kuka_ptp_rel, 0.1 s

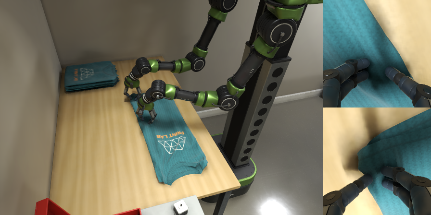R joints -8 15 89 -15 -67 -158, 623 -169 852, 0 0 -100, -97 22 0, 13, tips 0 -16 145, 12 15 147, -12 14 147. L joints -16 14 90 14 -67 158, 591 46 849, 0 0 -100, 80 -60 0, 26, tips 0 22 146, 12 -21 147, -12 -21 147. Torso joints 639. Base. Camera 778 963 1716, -22 -74 -64, -96 28 1

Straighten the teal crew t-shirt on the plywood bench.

R: PTP_REL {A1 0.12, A2 -0.02, A3 -0.32, A4 0.04, A5 0.36, A6 -0.03}
R: GRIP(13.4)
L: PTP_REL {A1 0.00, A2 -0.03, A3 -0.54, A4 0.07, A5 0.55, A6 -0.16}
L: GRIP(26.1)
